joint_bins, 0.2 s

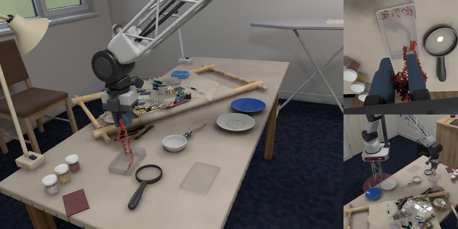R joints -46 31 17 77 0 55 84, 708 721 152, 0 0 -100, -61 -80 0, 19. Camera -68 787 540, 86 -25 -44, -31 -95 -7

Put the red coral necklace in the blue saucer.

128 123 124 127 128 137 128 0
